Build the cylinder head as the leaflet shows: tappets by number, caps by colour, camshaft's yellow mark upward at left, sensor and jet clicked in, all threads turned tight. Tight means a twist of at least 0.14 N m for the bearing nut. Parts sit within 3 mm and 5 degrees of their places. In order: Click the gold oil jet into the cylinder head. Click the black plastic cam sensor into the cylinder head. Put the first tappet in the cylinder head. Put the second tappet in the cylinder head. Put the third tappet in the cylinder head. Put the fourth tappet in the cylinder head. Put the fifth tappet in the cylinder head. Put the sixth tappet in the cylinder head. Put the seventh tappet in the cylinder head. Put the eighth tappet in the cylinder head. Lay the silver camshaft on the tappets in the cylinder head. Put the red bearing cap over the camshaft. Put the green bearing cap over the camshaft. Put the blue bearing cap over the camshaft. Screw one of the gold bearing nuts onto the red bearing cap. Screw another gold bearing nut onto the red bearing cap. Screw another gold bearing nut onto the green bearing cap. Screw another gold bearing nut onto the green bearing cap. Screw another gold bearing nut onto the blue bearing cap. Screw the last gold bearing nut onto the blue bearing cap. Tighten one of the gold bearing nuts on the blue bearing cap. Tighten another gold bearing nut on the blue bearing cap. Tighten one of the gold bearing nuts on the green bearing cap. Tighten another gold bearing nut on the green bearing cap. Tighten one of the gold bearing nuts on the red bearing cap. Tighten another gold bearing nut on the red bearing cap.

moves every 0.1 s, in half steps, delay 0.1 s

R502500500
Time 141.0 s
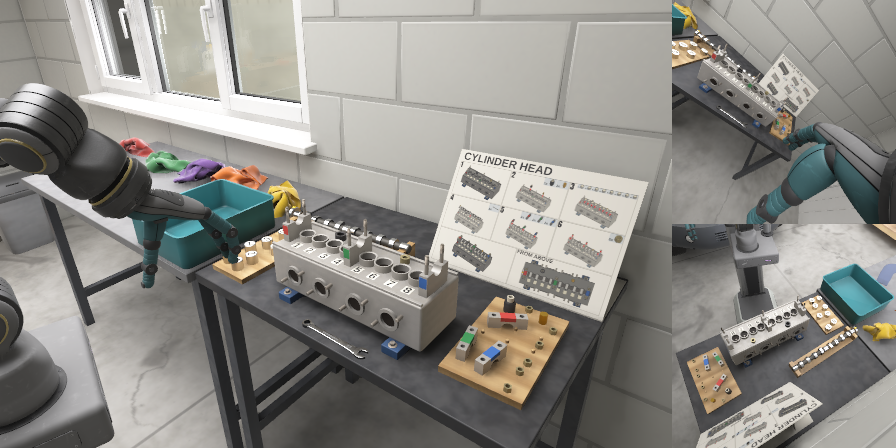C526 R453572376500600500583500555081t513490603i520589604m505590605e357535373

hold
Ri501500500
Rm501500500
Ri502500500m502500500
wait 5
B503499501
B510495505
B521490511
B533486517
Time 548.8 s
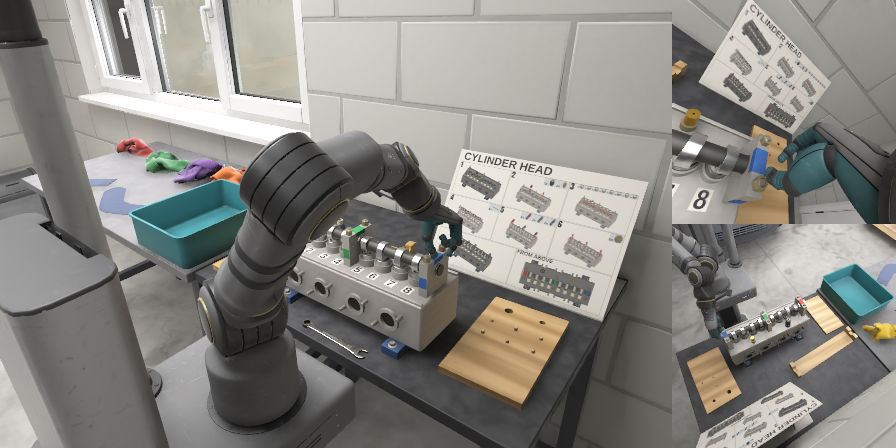C526 R542610442500600500592500539005t517530603i513558605m505537562e489543360

R488500501500498500500t498492502e501504492
R488500507t502492502e504504498
R491500511t503494501
R495500514t503496500
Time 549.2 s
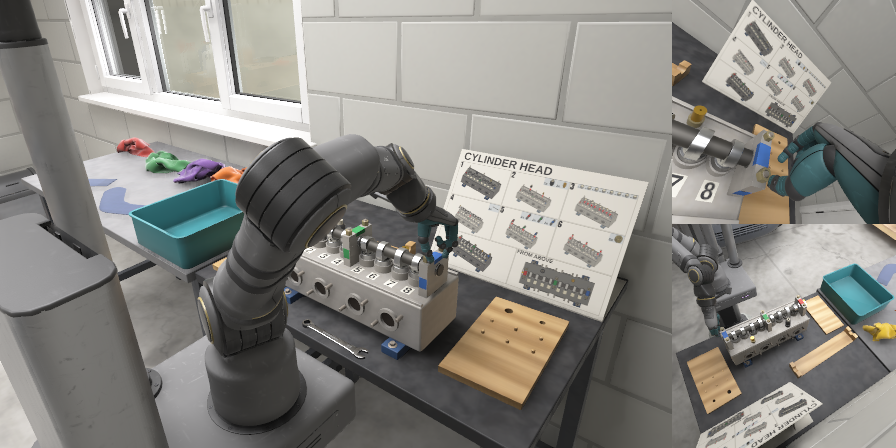C526 R540610442500600500592500540012t510523604i513558605m505537562e489544359

R497500516t504497500
R499500516t506498501
R505500516
R511500513t508504500
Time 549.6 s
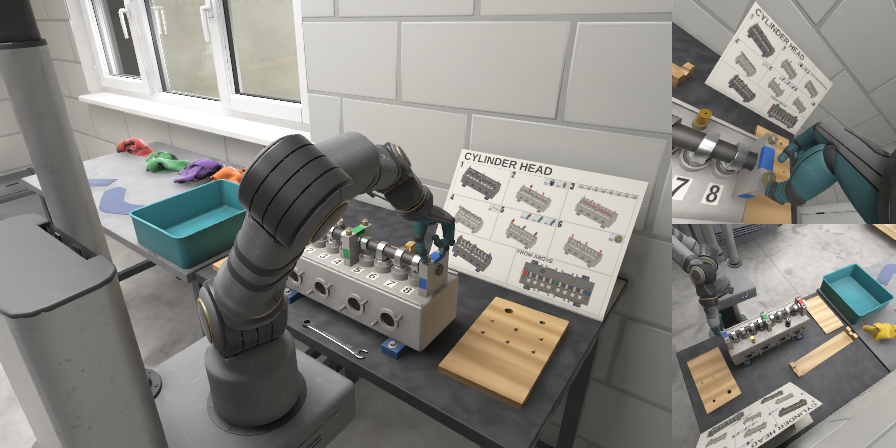C526 R539610444500600500591500541019t509515605i513558605m505537562e489543361

R517500511t507507499
R518500505t506510499
R520500499t503513499
R518500493t499516498
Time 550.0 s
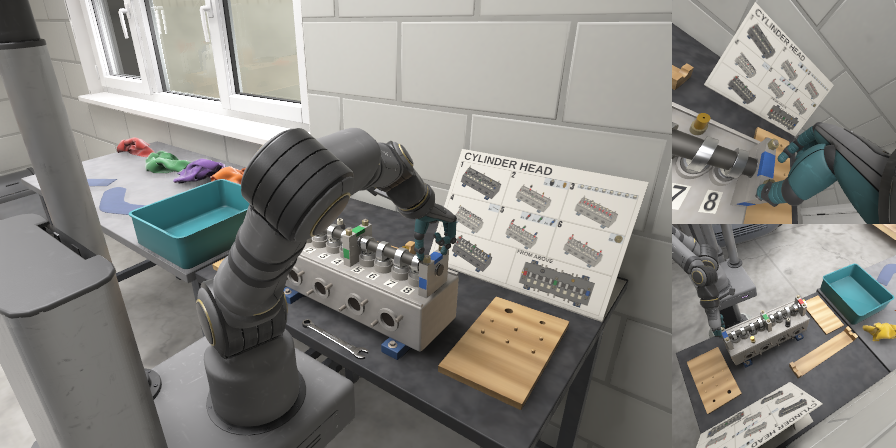C526 R541611445500600500591500541024t519511605i513558605m505537562e490542362

R515500487t496516498
R509500483t494514498
R505500482t490510498
Rt487506498
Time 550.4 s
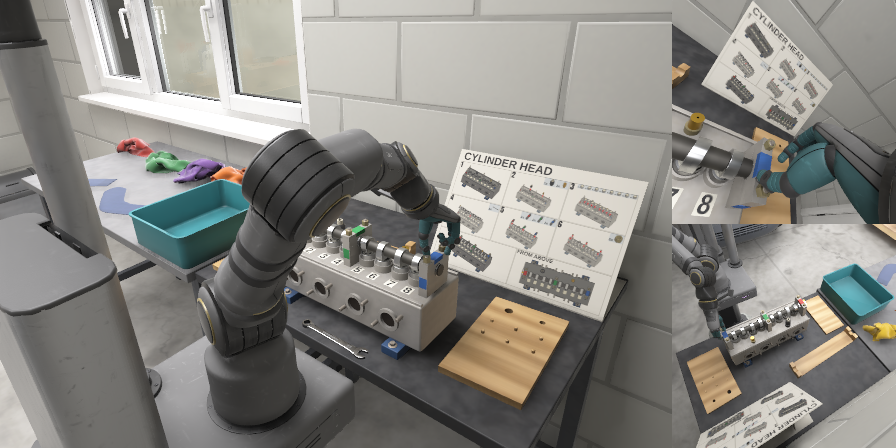C526 R542611445500600500591500540011t525523604i513558605m505537562e490543361

R501500492500498500500t488500499
Rt495494501
Rt500492502
Rt502493502
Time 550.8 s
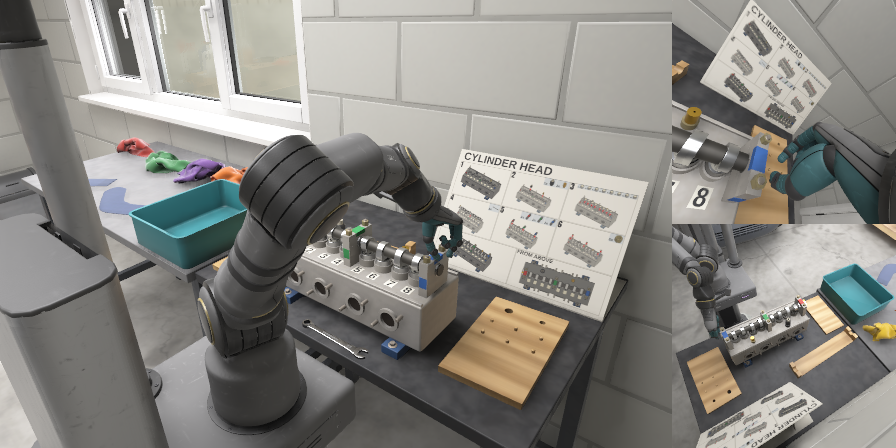C526 R542611442500600500591500541006t511529602i513558605m505537562e489543360

R500500500
R496500496t501497501
R492500495
R488500497t501497500
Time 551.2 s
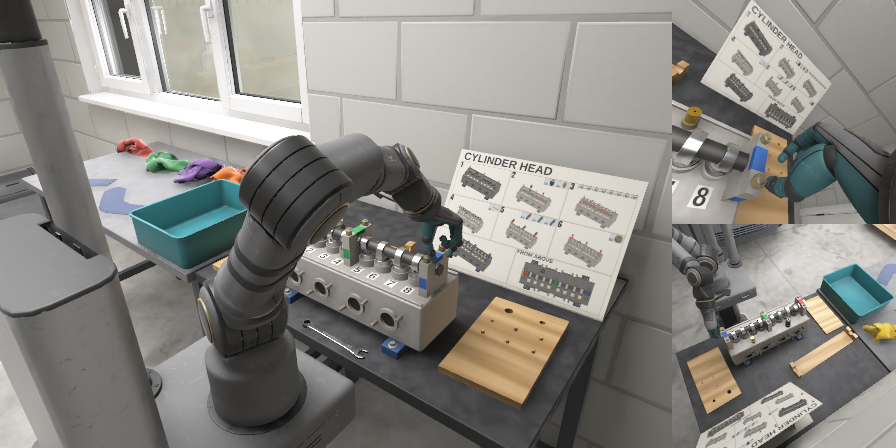C526 R542611442500600500591500541012t512522604i513558605m505537562e489543359

R488500503
R490500507t501500500
R491500511e506500504
R493500515
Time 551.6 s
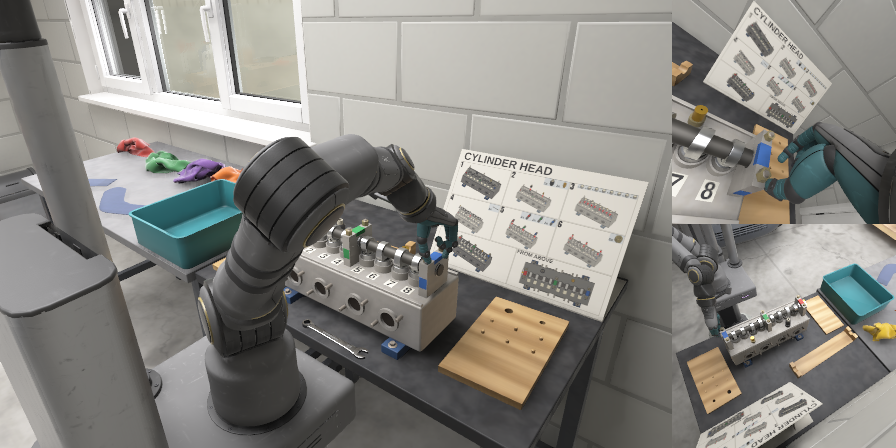C526 R540611442500600500591500541015t511520604i513558605m505537562e488543359

R495500516t504500500
R501500516t505501500
R505500516t506503500
R513500513t506505500
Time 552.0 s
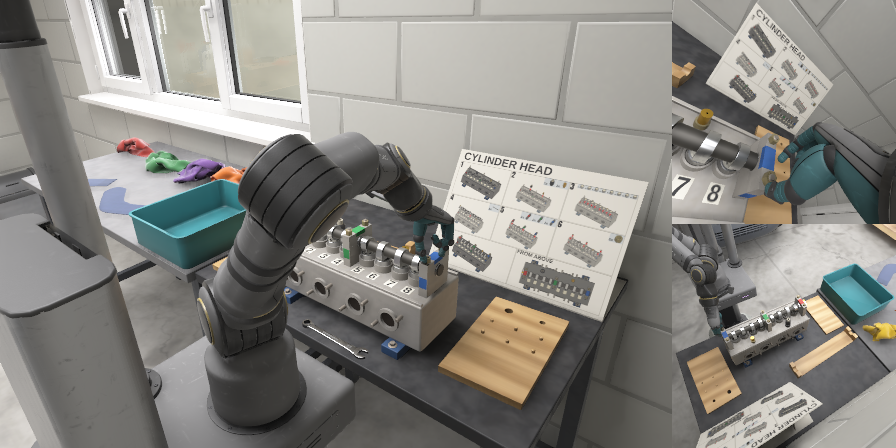C526 R539611444500600500591500541019t510516605i513558605m505537562e489543361

R517500511500498500500t506508500
R520500505t505511499
R520500499t503514498
R520500493t499517498
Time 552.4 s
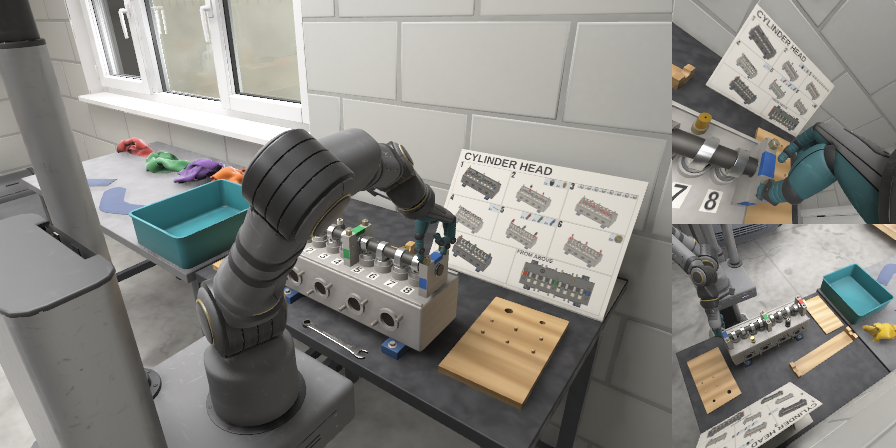C526 R540611445500600500591500542024t517511606i513558605m505537562e490542362

R515500489t495518497
R511500483t494515497
R505500482t489510498
R501500484t489503499
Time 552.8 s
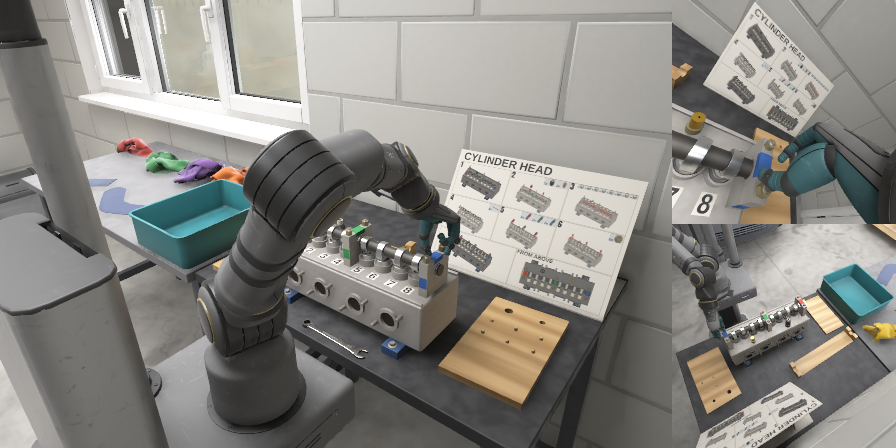C526 R542611444500600500591500541008t522527603i513558605m505537562e490543361

R496500494t495494501
R496500498t499491502
R496500498
R498500496
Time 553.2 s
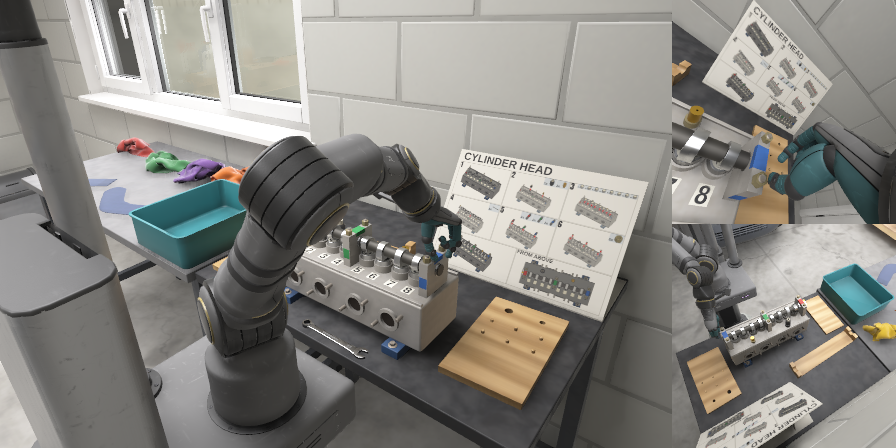C526 R542611442500600500591500542010t512525604i513558605m505537562e489543359

R496500498t501496501
R494500500
R490500503t501497500
R488500507
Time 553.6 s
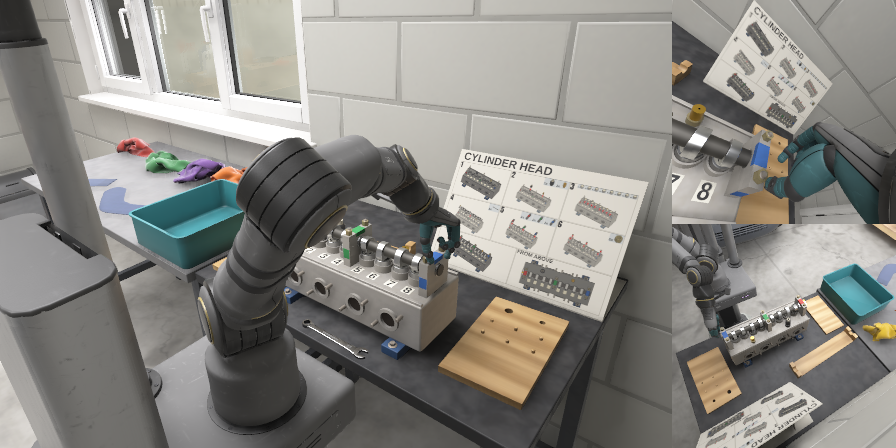C526 R541611442500600500591500542014t512521605i513558605m505537562e488543359

R491500511
R495500514t502500500
R497500516
R501500516t504502500e509500509
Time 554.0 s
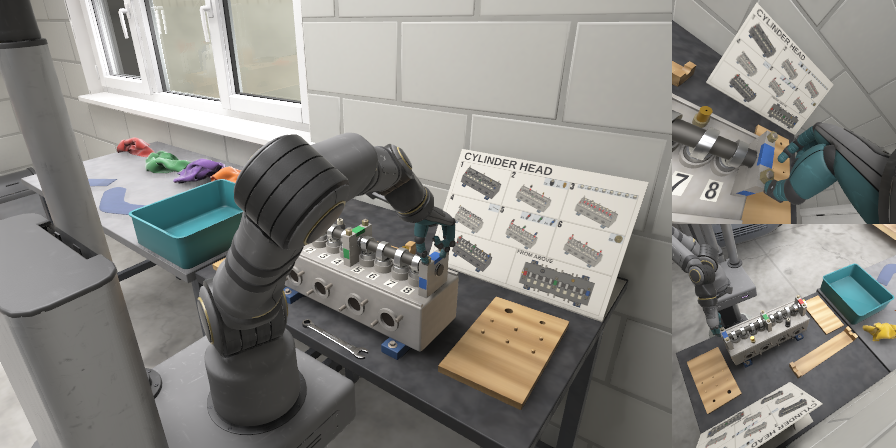C526 R539611443500600500591500542017t510518604i513558605m505537562e488543360

R505500516
R511500513t507506500
R515498511500498500500t508508500
R517498507t510511499
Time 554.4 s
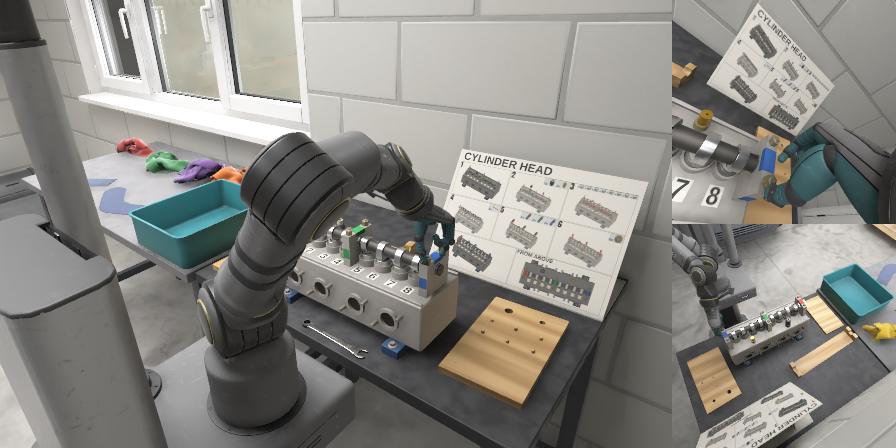C526 R540611444500600500591500542021t508513605i513558605m505537562e489543361

R518500503t511514499
R516500501t511517498
R514500497t510520497
R510500493t509523497
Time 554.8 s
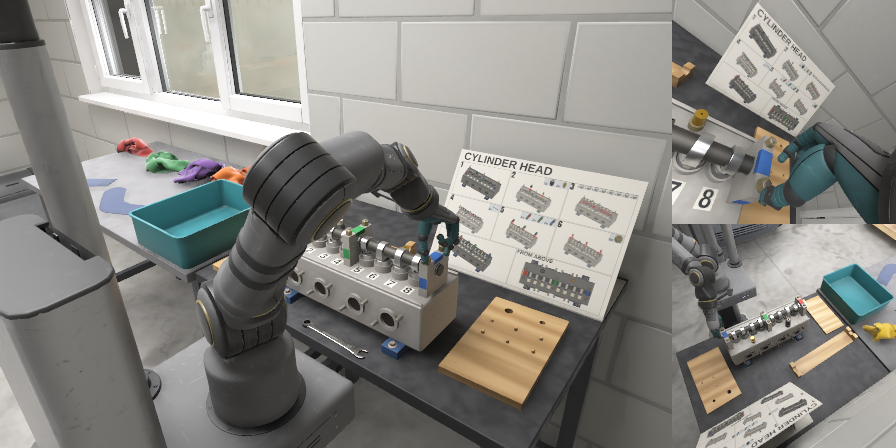C526 R542611444500600499590501543026t511509605i513558605m505537562e490543361

R506500494t509525496
R502498496t508524495
hold
Rt499498500
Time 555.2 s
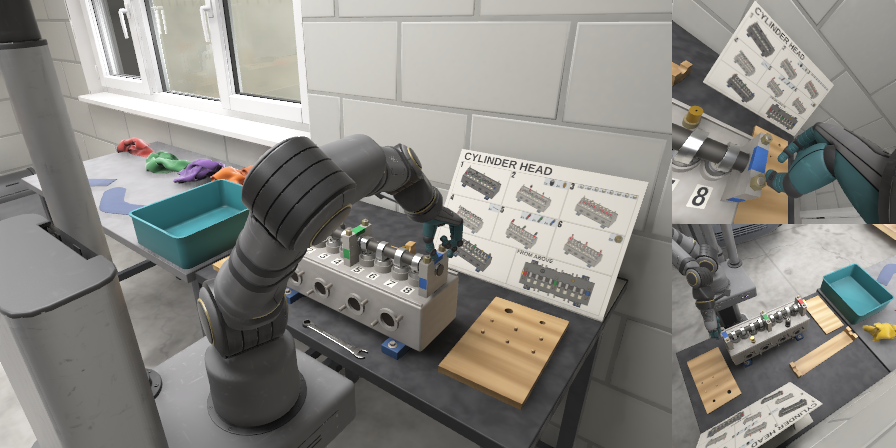C526 R542611443500600500590500543002t519533602i513558605m505537562e489544359

Rt495489503
Rt494487503
R502498502t495491502
R500490500t495490502
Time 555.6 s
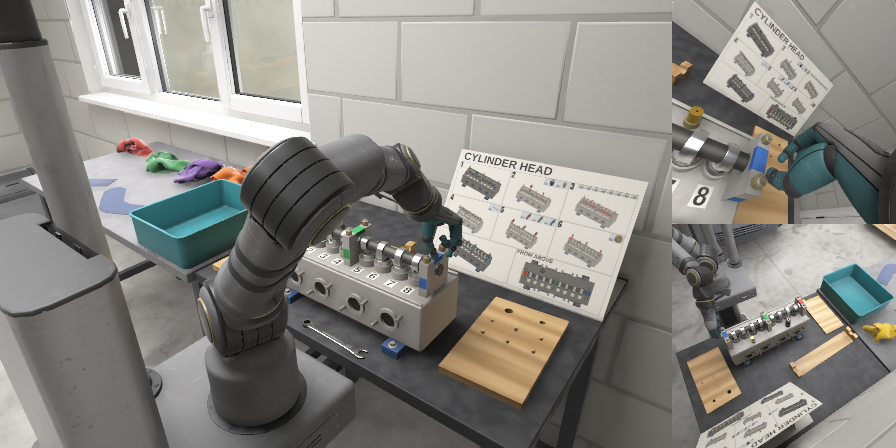C526 R542611443500600500590500543006t517529603i513558605m505537562e489544360

R500482500t496490502
R500476500
R502476500t500499500
Rt501502500
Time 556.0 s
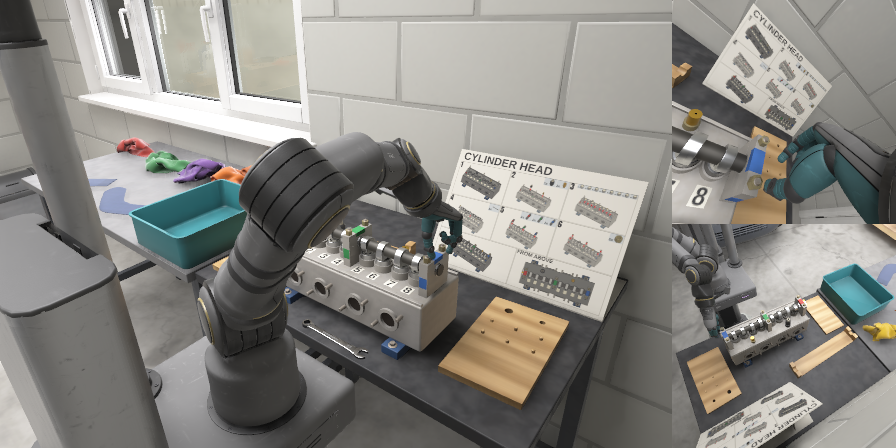C526 R542607443500600500591500543016t511518605i513558605m505537562e489544359

R500492500
R500498502
hold
hold
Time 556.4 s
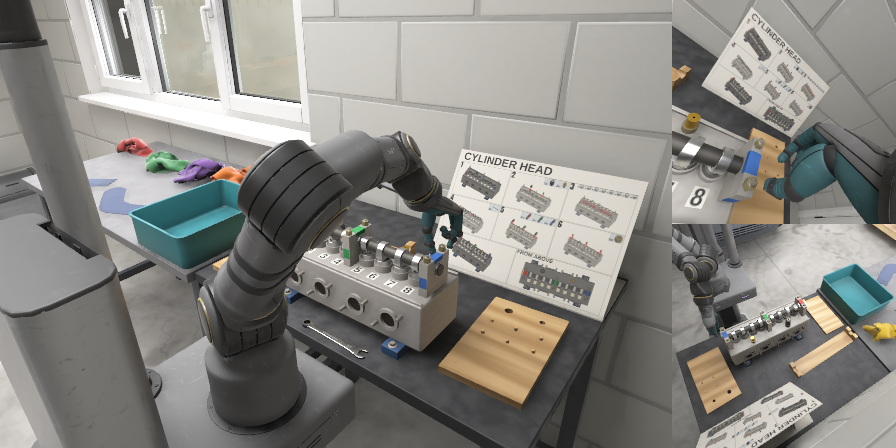C526 R542606443500600500591500543014t512521605i513558605m505537562e489544358

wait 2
Rt500499500i499502500
Rt500492501i499510501
Rt500481501i499521501
Rt500473499i500526499
Rt501476497i501521497
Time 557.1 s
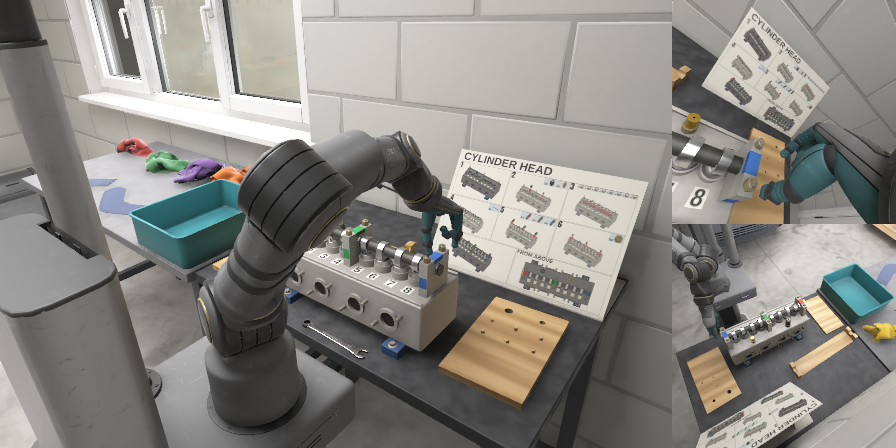C526 R542606443500600500591500543034t512509606i512573607m505537562e489544358

hold
hold
hold
Rt500499500
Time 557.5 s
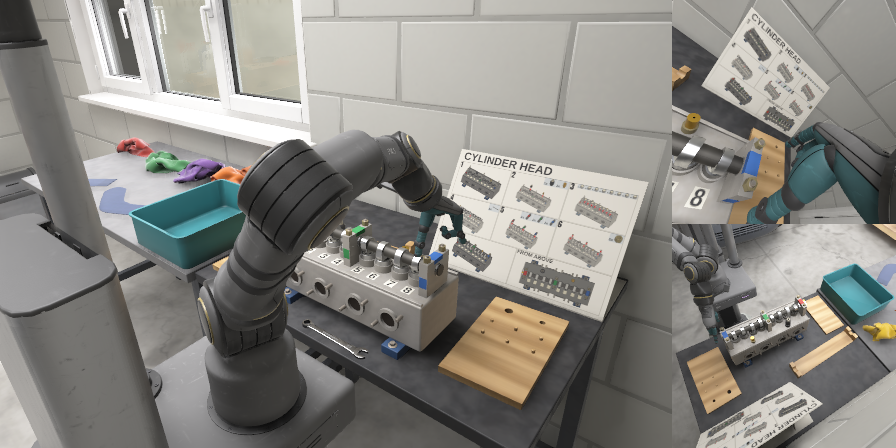C526 R542606443500600500591500543061t513489603i513588604m505537562e489544358

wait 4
R502486500t500508501i500496501
R500474500500498500500t500512498i500491499e505508490
R498470500500484500500t500515492i500488493
R494478498500470500500t500513487i500490489
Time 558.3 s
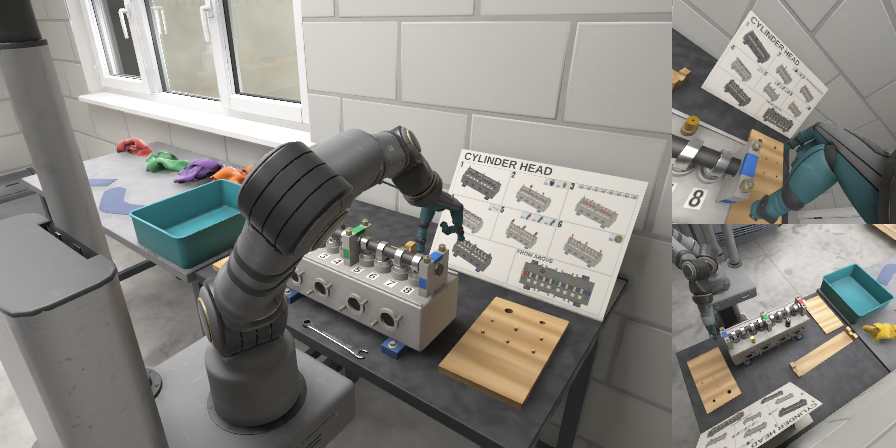C526 R542602443500600500589500545043t513502602i513577604m505537562e490545357

R492492499500460500500t500510489i500491487
R490504499500456500500t500510493i500490492
R490510499500456500500t501510497i501489496e529548464
R490512499500454500500t500506499i500497499
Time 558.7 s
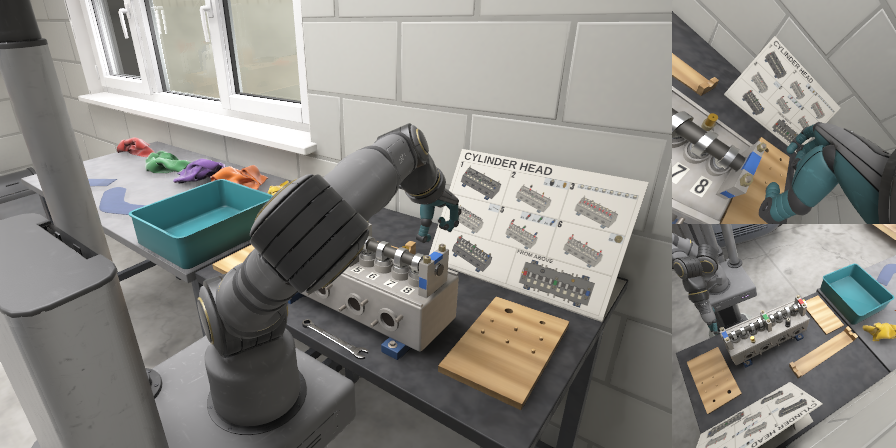C526 R540602442500600500577500564026t513513591i513566592m505537562e492550352

R490512499500456500500t501512497i502488496m500500498
R492514499500456500500t500501500i500496500m501500500
R492514501500456502500i500498501m500500501
R492514501500454502500t500497501i500501502m500500501e533556484
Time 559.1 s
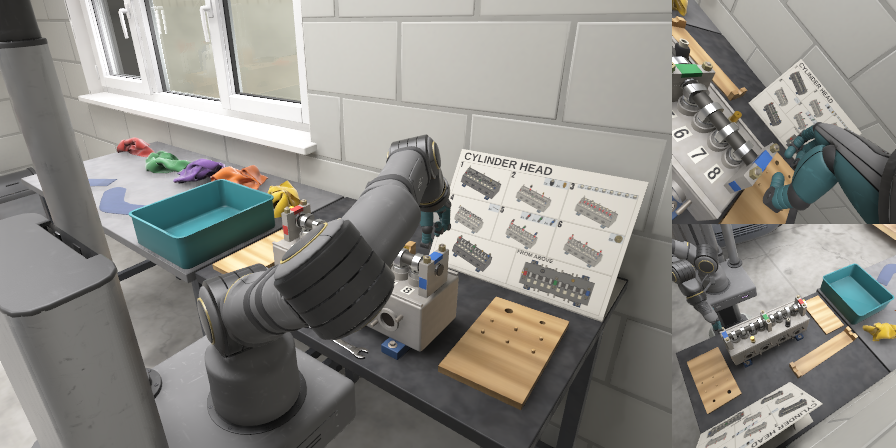C526 R538604442500600500553500585015t514520590i514558591m506537562e499561345

R492514501500454500500t501508497i502490496m500500499e533556490
R494514498500456500500t500501500i500501500m499500500e526542494
R496514498500456500500t500499501i499503501m500500501e516520501
R496514500500456500500m500500501e510506505
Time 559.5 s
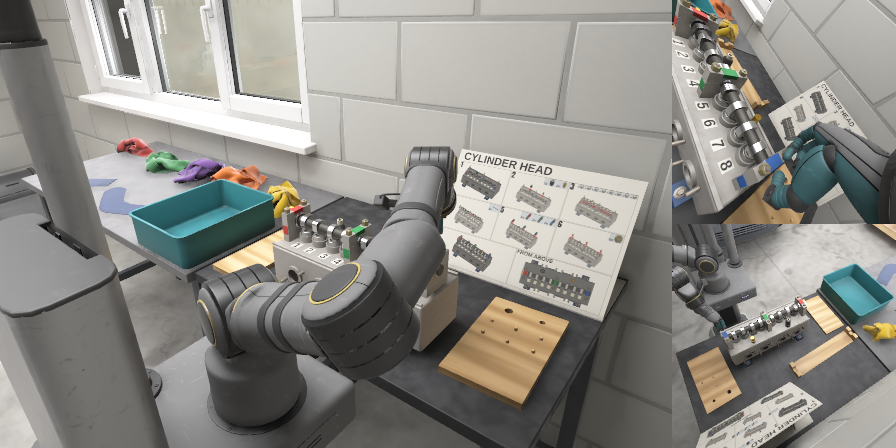C526 R537607442500600500527500596013t514522590i514557591m505537562e503569344

R498516500500460500500e513510507
R498516502500466500500e513510507
R500514500500478500500e506502506
R500510500e500494504
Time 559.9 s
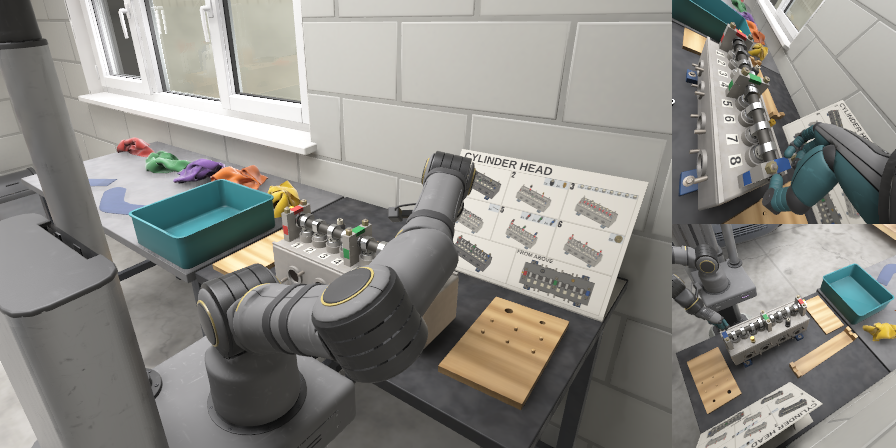C526 R537610442500600500507500600016t514520591i514559592m505537563e505570344

R500506500e498494502
R500504502e498496502
hold
hold
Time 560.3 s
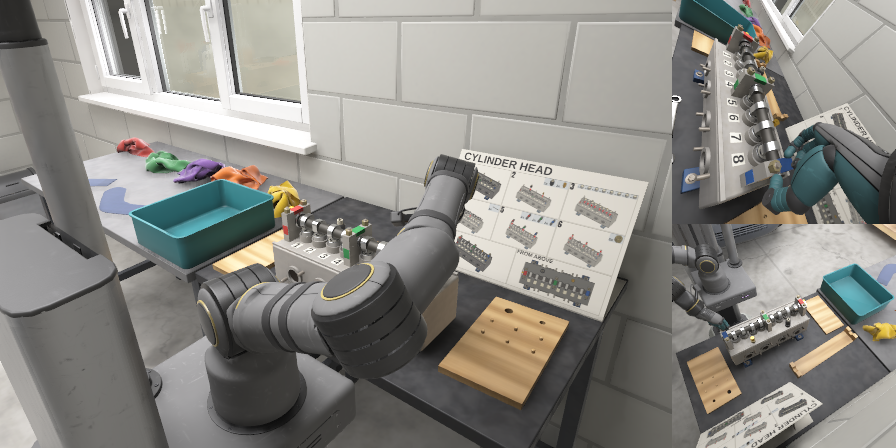C526 R536611442500600500504500600016t514520591i514559592m505537563e505570345

hold
R500500500500512500500
R500500502500526500500
R500500502500536500500
R500500504500538500500
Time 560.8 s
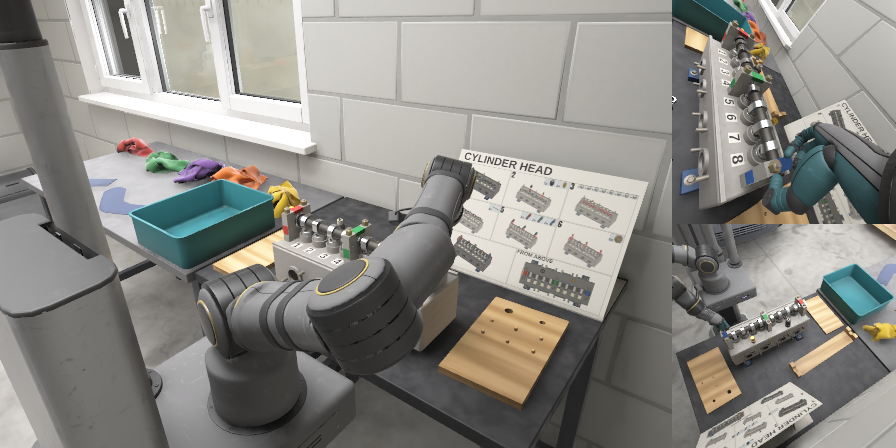C526 R536611442500600500511500599016t514520591i514559592m505537563e503567345

R502500504500538500500
R502500504500538500500
R500500504500538500500
R500500502500536500500e467456518
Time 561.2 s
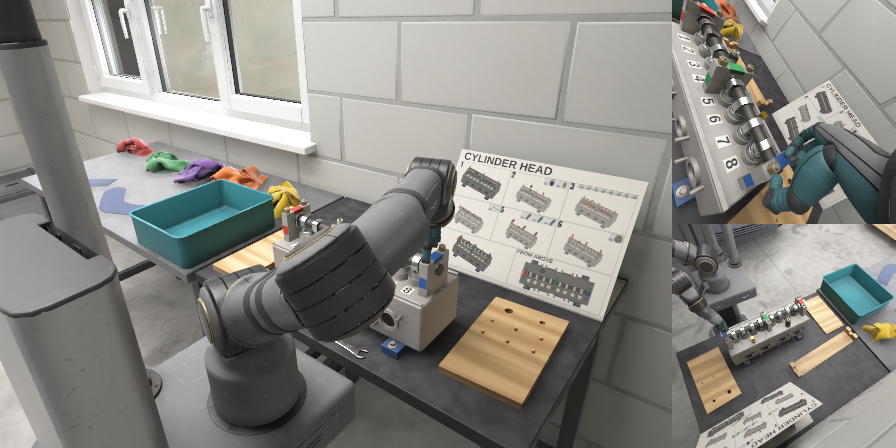C526 R537611442500600500534500594016t514520591i514559592m505537563e497559346

R500500502500524500500
R502500502500512500500
hold
hold
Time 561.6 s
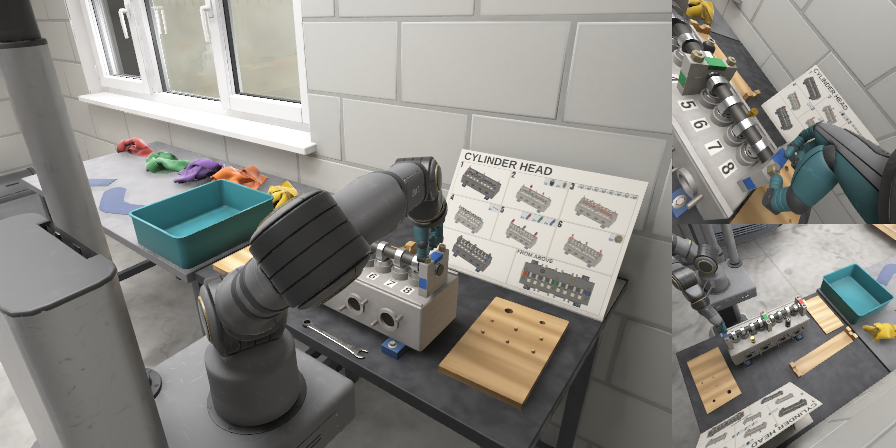C526 R537611442500600500550500587016t514520591i514559592m505537563e492553349

hold
R502508500500498500500t501505500i501495500
R502516500
R500520500500496500500i501495500
R500518502t500502500i500495500
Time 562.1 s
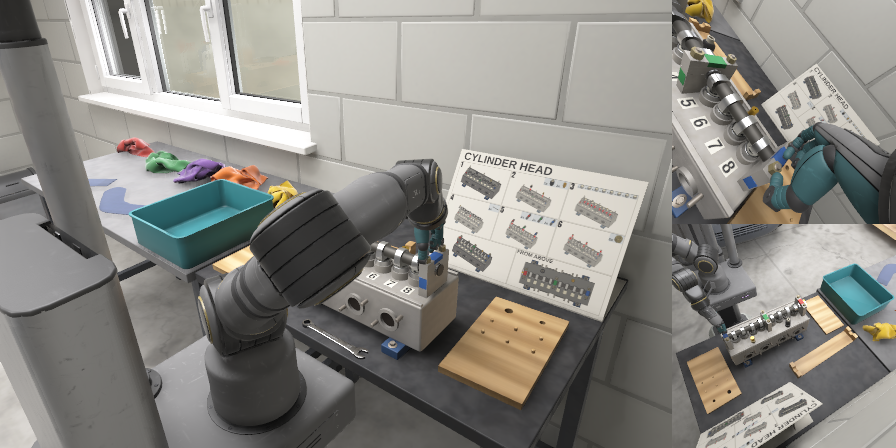C526 R537613442500600500549500587010t515524591i515555592m505537563e493553349

R502512502i500495500
R502508502t500502500i501495500
Rt500503500i501495500
Rt500503500i501495500
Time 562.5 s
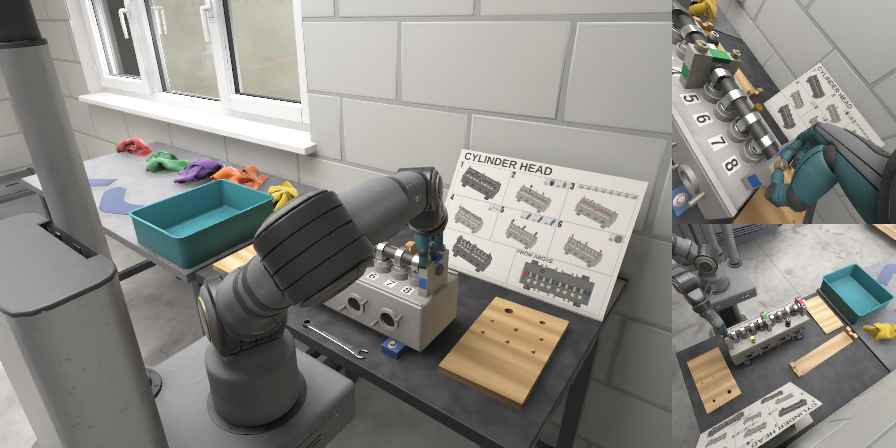C526 R537615443500600500548500588005t515526591i515550592m505537563e493553349

Rt500503498i500495498m500500499
Rt502515491i503485490m500500498
Rt504525482i506478480m500500497
Rt504527479i506476477m500500497
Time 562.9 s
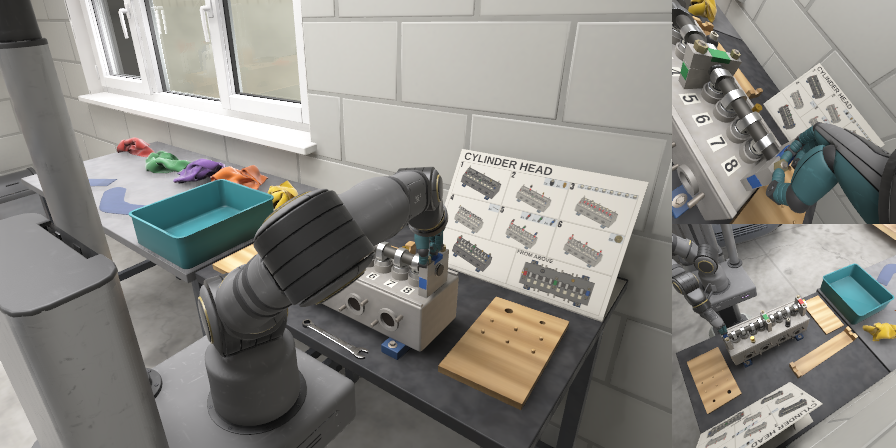C526 R537615443500600500548500588003t515527590i515548591m505537561e493553349

Rt504528478i507474476m500500497
Rt504528478m500500497
hold
Ri507473475m500500497
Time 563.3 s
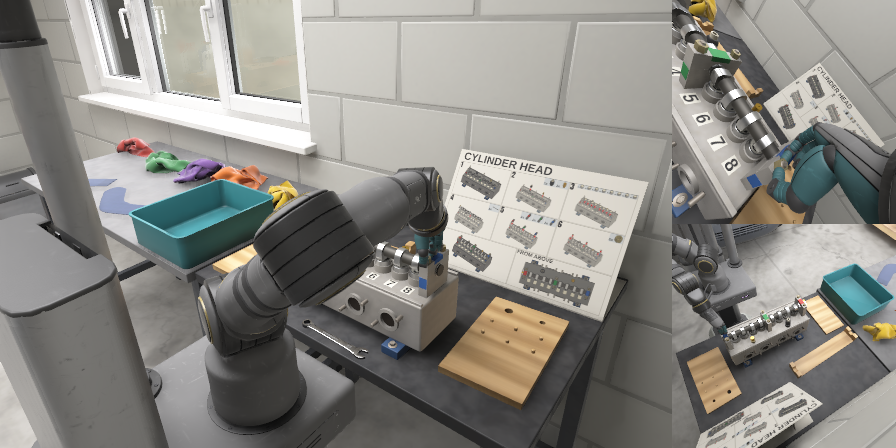C526 R537615442500600500548500588002t515528591i515549592m505537558e493553349

hold
hold
R500502500500510500500m500500498
R500502500500522500500
R500502500500530500500
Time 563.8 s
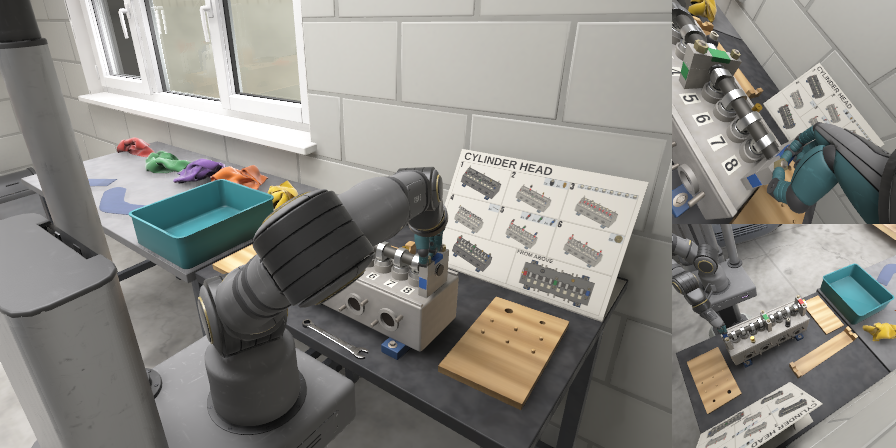C526 R537615442500600500551500586002t515528591i515549592m505537554e491550350

R500502500500534500500m500501499
R500502500500534502500
R500504500500534502500e465462539
R500504500500534500500
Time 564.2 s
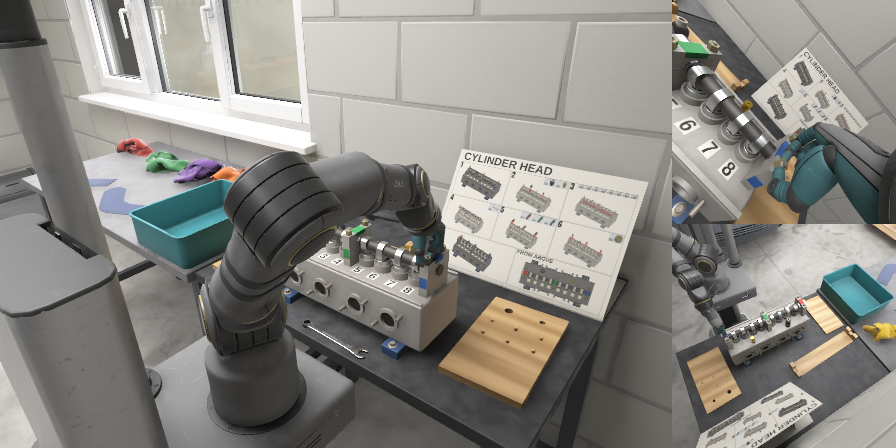C526 R537615442500600500565500576002t515529591i515549592m505537553e486544355

R500502500500534500500
R500502502498534500500
R500502502500532500500
R500502500500534500500e477480538
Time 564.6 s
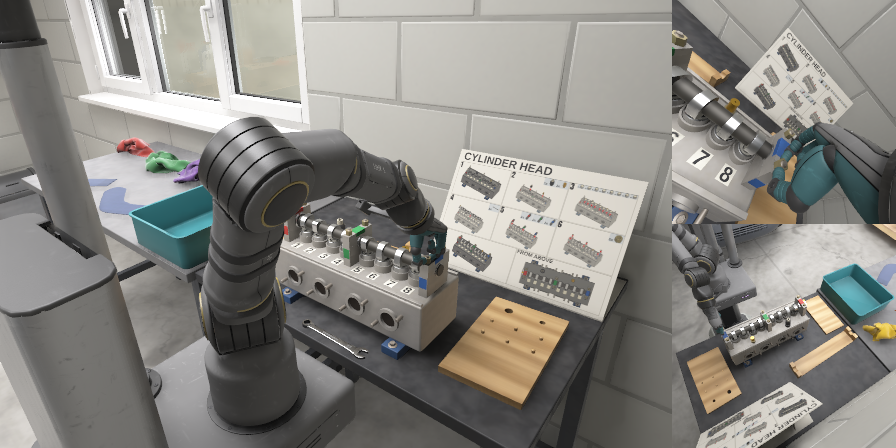C526 R537615442500600500580500560003t515528591i515549592m505538553e479538362

R502502500500534500500
R502502500500534500500
R502502500500534500500
R502502500500534500500
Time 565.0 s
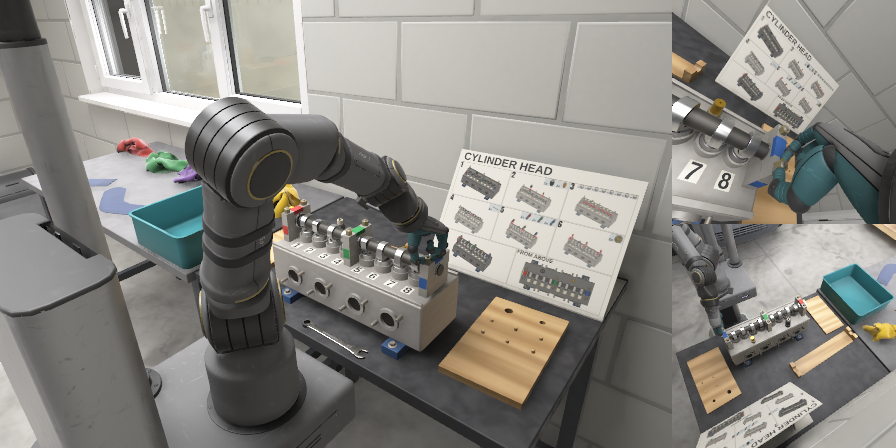C526 R537615442500600500590500543003t514528591i515549592m505538553e475535369

R502502500500534502500
R502502500500534502500
R502502500500534502500
R502502500498534500500
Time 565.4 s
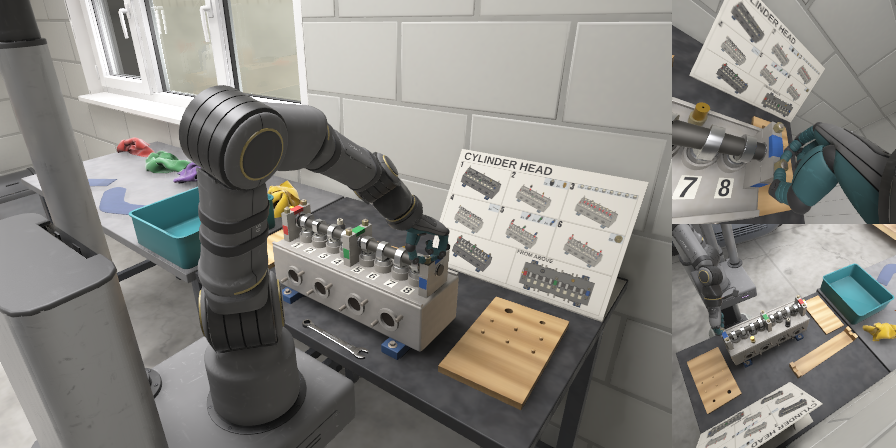C526 R536615442500600500598500521003t513528591i516549592m505538553e472533376

R502502500498532500500
R502502500500526500500
R502502500500520500500
R502502500500516502500
